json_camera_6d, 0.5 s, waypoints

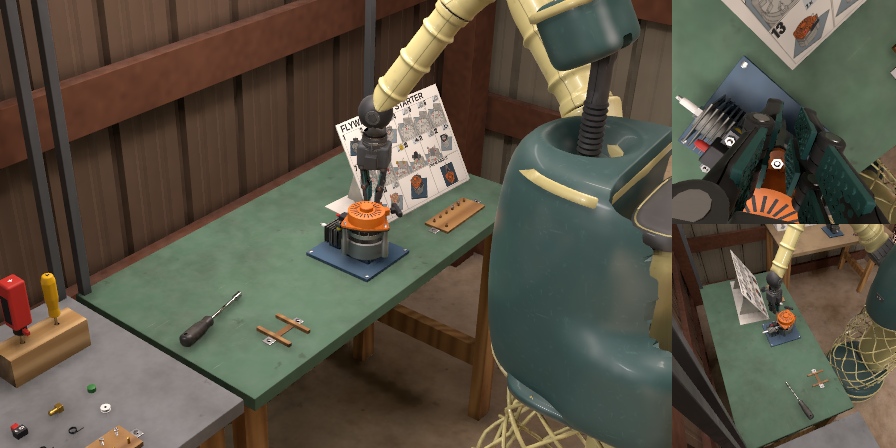R 96 -76 2408, -1 87 50, 97 13 -21, 14. Base. Camera 1279, 0 -86 -50
{"arm": {"position": [0.096, -0.076, 2.408], "rotation": [0.243, -0.481, 0.843, 0.970, 0.126, -0.208], "gripper": 0.014}, "base": [0.000, 0.000, 0.000]}

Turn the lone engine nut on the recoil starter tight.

{"arm": {"position": [0.101, -0.076, 2.407], "rotation": [0.235, -0.486, 0.842, 0.972, 0.116, -0.204], "gripper": 0.015}, "base": [0.000, 0.000, 0.000]}
